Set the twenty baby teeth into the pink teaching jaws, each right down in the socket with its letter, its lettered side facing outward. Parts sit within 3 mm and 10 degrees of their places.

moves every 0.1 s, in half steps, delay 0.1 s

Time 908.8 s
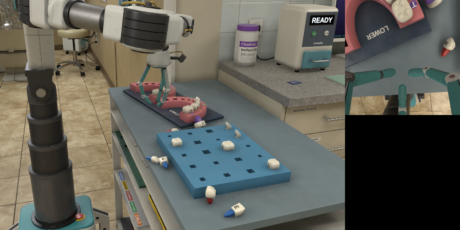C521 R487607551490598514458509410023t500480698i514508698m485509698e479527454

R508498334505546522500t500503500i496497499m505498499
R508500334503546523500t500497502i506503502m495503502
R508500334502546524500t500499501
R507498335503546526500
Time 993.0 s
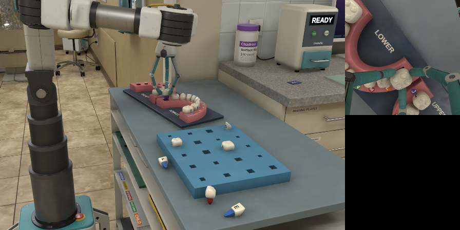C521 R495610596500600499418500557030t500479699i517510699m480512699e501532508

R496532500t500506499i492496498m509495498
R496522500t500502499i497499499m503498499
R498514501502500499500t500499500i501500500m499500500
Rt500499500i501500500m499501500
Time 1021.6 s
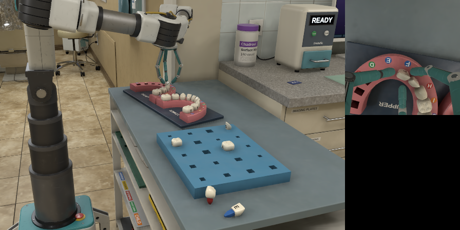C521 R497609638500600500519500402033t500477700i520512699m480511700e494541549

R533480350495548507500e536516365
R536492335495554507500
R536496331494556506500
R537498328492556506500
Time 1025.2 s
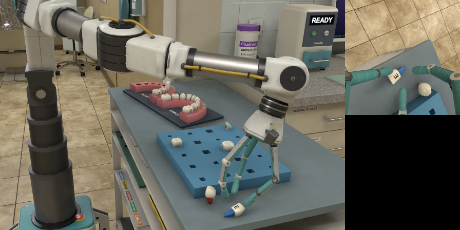C521 R539615424469594486422483560042t500472700i524514699m476514700e472534447

R496496502500500500500
R496496502
hold
hold
R495518503
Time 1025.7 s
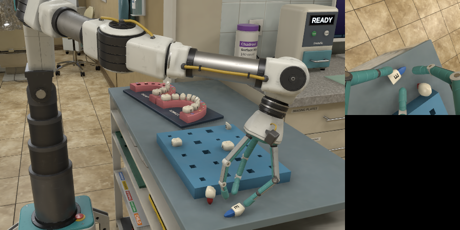C521 R539615424469594486422483560042t500472700i524514699m476514700e472534448

R495540503
R495556503
R495556503
R495540503
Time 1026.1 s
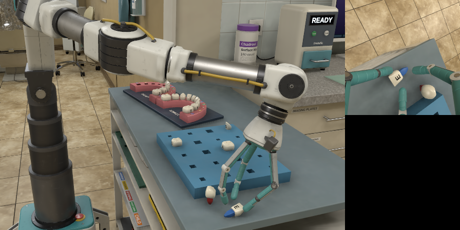C521 R539620425469594486422483560042t500472700i524514699m476514700e473536449

hold
hold
Rt500505500i496498500m504497500
hold
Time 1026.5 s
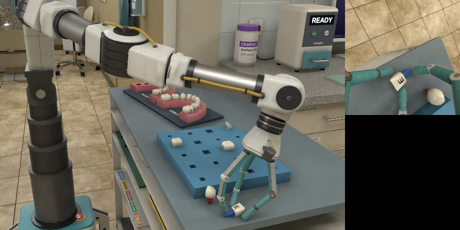C521 R538625425469594486422483561042t500473699i524514699m477514699e473538450

Ri496498500
Rt500504500i496498500m503497500
Ri496498500m503497500
Rt500504500i496498500m503497500
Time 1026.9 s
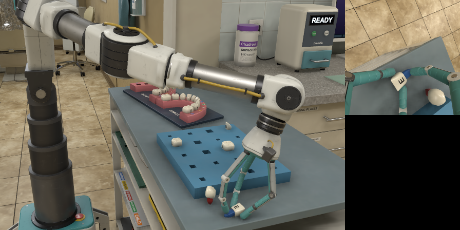C521 R539625425469594486422483561031t500479699i519511699m482512699e473538450

Rt500499500i496498500m499499500
Ri496498500
Ri496498500
Rt500502500i496498499m504497499
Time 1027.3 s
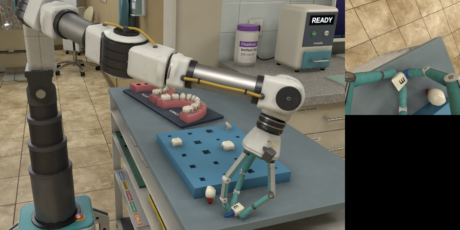C521 R539625425469594486422483561025t500480699i515509699m483511699e474538450

Rt500508498i490494496m510493497
Rt500513496i484491493m517490494
Rt500513496i484491493
hold
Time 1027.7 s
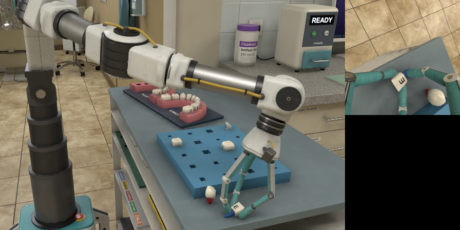C521 R538625425469594486422483561022t500482698i514508699m485510698e474538450

Ri486492495m514490495
Rt500511497
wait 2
R496474502
R497448504501500497500
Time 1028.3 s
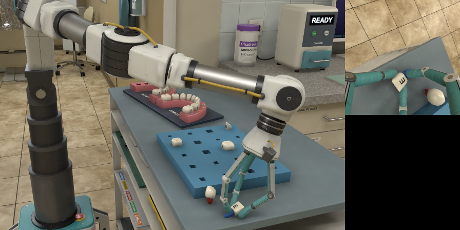C521 R538625425468594486422483561021t500482698i513508698m486510698e474538450

R492418515503502489500i488493496m514488495
R486404528507502478500t500511497i491495497m514487494
R478420544513502466500
R473446555516502457500
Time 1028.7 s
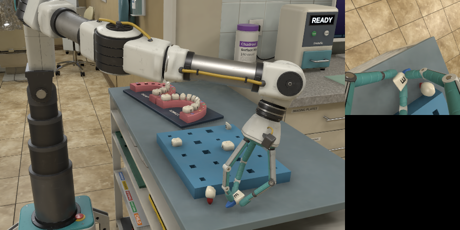C521 R539616426473595487422486561018t500482698i510506697m486510699e469534444

R472472565520502453500
R471486572521504450500
R472492574523504449500m513486494
R472496574523504449500
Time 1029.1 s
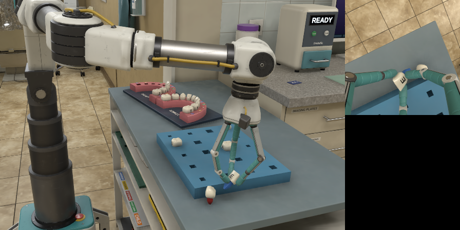C521 R537610436497600495421501561018t500482698i510506697m486510699e450527430

R471498572525502450500e396436458
R471500572525502450500e401444467
R472500570525502450500t500512496i492496497m514486493e407448475
R472502570524504448500
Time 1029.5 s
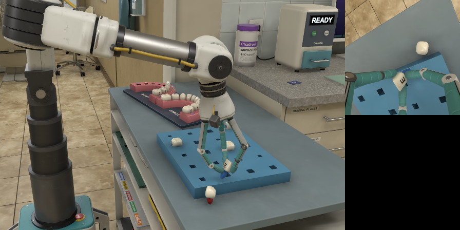C521 R535610448524597506424516563018t500482698i510506697m485509699e433517423

R473502572524504448500
R473504572523502449500
R474502571523502449500i493496498m513485493
R475504568522502452500
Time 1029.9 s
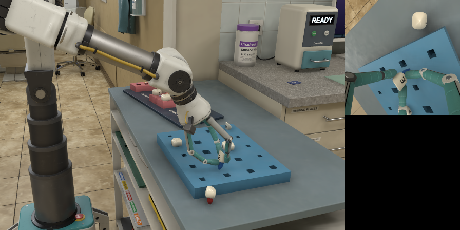C521 R533610461553583517432530567018t500482698i510506697m485509699e418508421

R479504561520502457500t499508498i500499500m509489496e480500497
R481506553518500465500
R488502541t499509498
hold
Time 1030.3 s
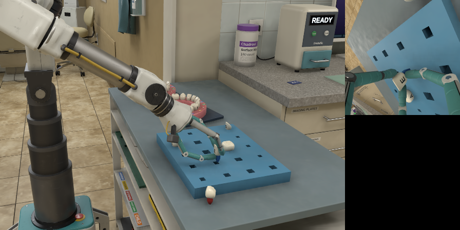C521 R531610469571567523441538571019t500481698i511506698m485509699e414510420

hold
hold
hold
hold
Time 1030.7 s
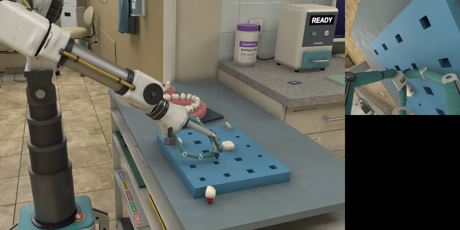C521 R531610471572564525441538571019t500481699i511506698m485509699e413511420

R499506507498502505500t499507498i500500501m507491497
R500514509497502511500t499506498m506492497e530494504
R499522510498502513500i501500500
R499528510497502511500m506493497
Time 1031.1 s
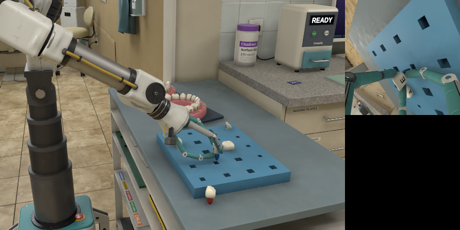C521 R531611471570567524441537572020t500481699i511506699m485509699e415511420

R498524508495502512500
R499516507492500515500i501501500
R501508506490500524500m505493498
R502502508489500531500t500504499i498500499m504495498
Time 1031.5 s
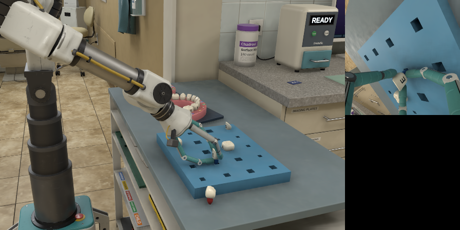C521 R531615471565573522438534571020t500481698i512506698m485509699e419511421

R502498508488500536500t500503500i498500500m503496499
R504494507487500539500
R504494507487500539500
R504494507487500539500
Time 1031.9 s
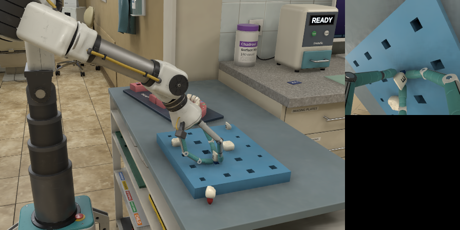C521 R531617472548586516432525569020t500481699i511507698m484509699e426514422

R506494506487500539500
R506496506487500539500
R506496506487500539500
R506496506484498538500
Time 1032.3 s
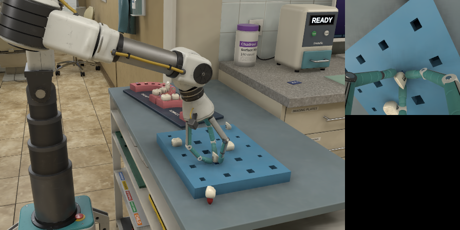C521 R531617472530595511428515568020t500481699i510507698m484509699e433518424

R506496506484500538500
R506496506486500537500
R506496506488500533500
R505498504490500528500t500503499m502498499
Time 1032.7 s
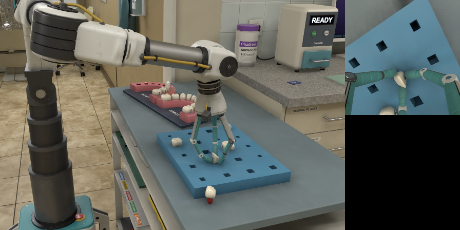C521 R531617472510599504426505567020t500481699i510507698m485509699e445525428

Rt500501500m501499500
Rt500499500m499500500
R496496502t500499500i501501500m499501500
Rt500498500i502501500m498501500
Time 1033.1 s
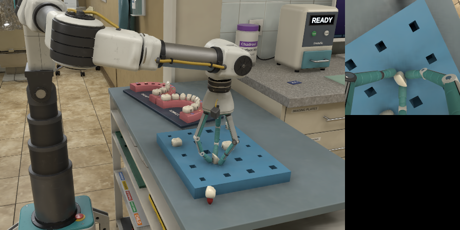C521 R531617472500600501426499567021t500480699i510507698m484509699e452529432

Rt500498500i503502500m497501500
Rt500495500i507504500m495503500
Ri509505501
Rt500498500
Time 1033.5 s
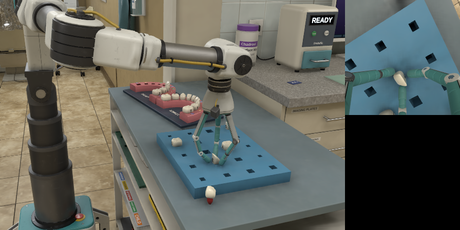C521 R531617472500600501426499567031t500476699i516510698m480511699e452529432

Ri505502501
hold
hold
R498498501498520501500
R500498500498542501500
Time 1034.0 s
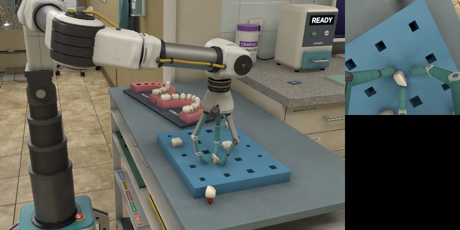C521 R531617472500600501426499567037t500475699i522512699m478513699e452529432

R503498501498570501500
R504498500500586500500
R503496501500586500500
R502496499499572498500t500502500i498499500m501499500
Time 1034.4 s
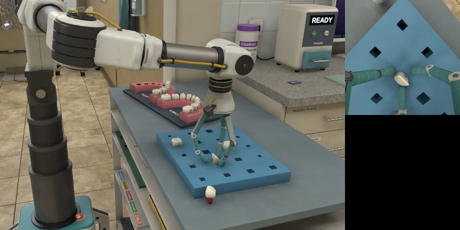C521 R532617472500600500449500586037t500475699i522512699m478513699e453529432

R500496500499548498500t500505500i496498500m503498500
hold
Rt500505500i496498500m503498500
Rt500505500i496498500m503498500
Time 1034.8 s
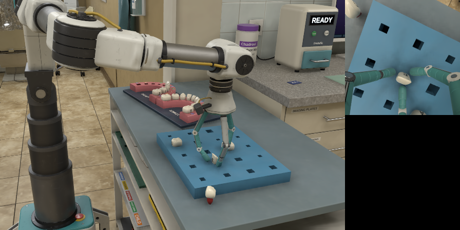C521 R532617472500600500479500598030t500479699i519511699m481511699e453529432

Rt500505500i496498500m503498500
Rt500505500i496498500m503498500
Rt500505500i496498500m503498500
Rt500499500i496498500m503498500
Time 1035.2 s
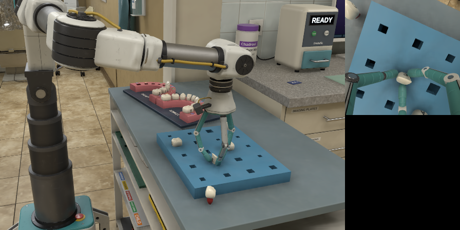C521 R532617471501600500480500598020t500485700i514508699m485509699e453529432

Rt500499500i501500500m503498501
Rt500504498i496498498m503499499
Rt500510497i490494496m509496496
Rt500511497i488493496m510495496
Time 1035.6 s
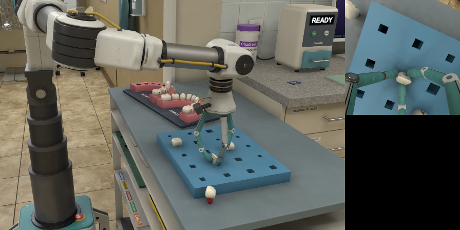C521 R532617471501600500480500598019t500484700i514508699m486508700e453529432

Rm510494496
Rt500508498
hold
Ri489495496
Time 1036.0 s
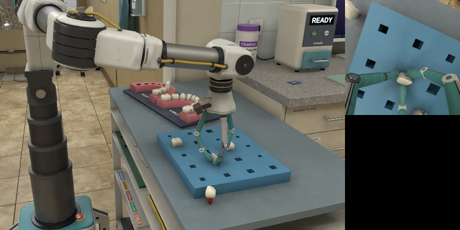C521 R532617471501600500480500598016t500487699i512507699m486508699e453529432

hold
hold
R497472504
R497444504500498500500
R494410514500494500500
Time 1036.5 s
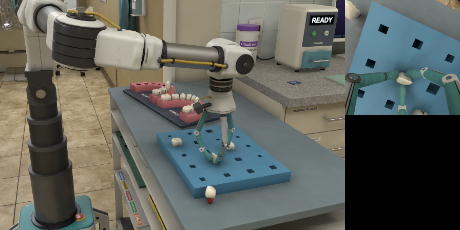C521 R532616471500600500480500598016t500487699i512507699m486508699e453529432

R489396531500482500500
R480412572500458500500
R469440612498434501500
R461470646498414501500
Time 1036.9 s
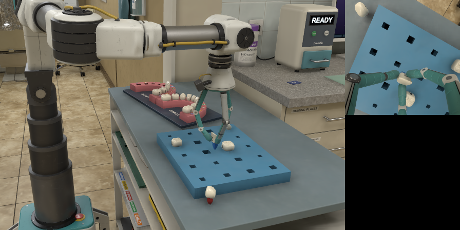C521 R531602478501600500467500595016t500487699i512508699m486508699e453527432

R457486661498404501500
R456494667500400500500
R455496670501400502500e571528560
R455496670501400502500m511495496e576524570
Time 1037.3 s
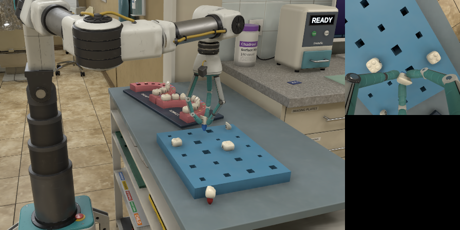C521 R526600503501600500425501566016t500487699i512508699m486508699e462531438

R453498671501398502500
R453496671500398500500
R452498669500398500500
R454496668502400499500
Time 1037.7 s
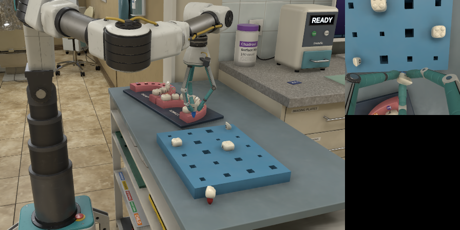C521 R519600533500600500400500509016t500487699i512508699m486508699e479536455

R454498668500400500500
R455498670502400499500
R453498671500398500500
R455496670500398500500
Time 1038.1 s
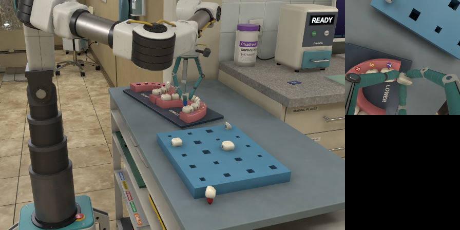C521 R513600556500600500408500462016t500487699i512508699m486508699e488539470

R454496668500398500500e548498644
R454498668502400499500i488495496
R454498668502400499500
R452498669502400499500
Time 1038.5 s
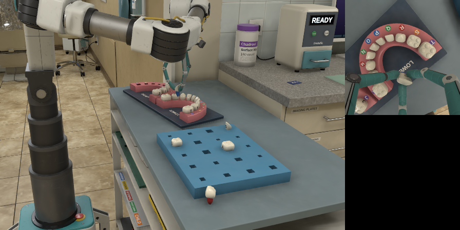C521 R507600586500600500448500415016t500488699i512508699m486508699e499539500

R452496669502398499500
R452498669500398500500
R454498668502398499500
R454498668502398499500
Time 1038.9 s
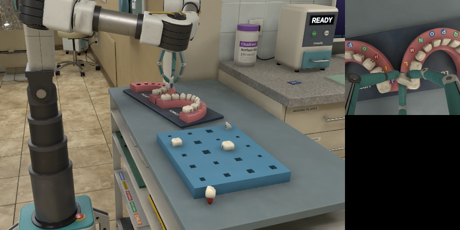C521 R501600610500600499494499400016t500488699i512508699m486508699e500538519

R454498668502400499500m513495496
R456502660502404499500i489495496m512495496
R460512644502412499500t499508497i487494495m514494495
R468530606502434499500t499510497i485493495m515493495
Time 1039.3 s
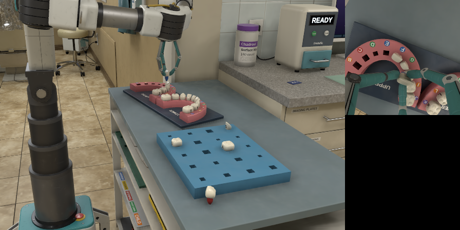C521 R495600636500600499546499411016t500488699i512508699m486509699e496535545

R480542565502458499500t499511496i484492493m516492494
R491536530t499508497i486493495m515493495
Rt499506498i489494496m512495496
Rt499506498
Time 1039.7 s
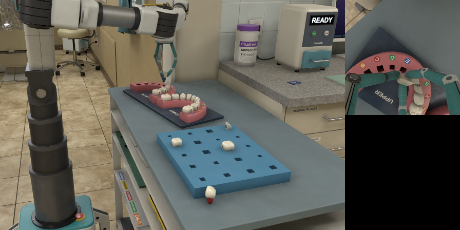C521 R493606647500600500566500425016t500488699i512508699m486509699e491536559

Rt499506498i489495496m513495496
Rt499506498m513494496
hold
hold
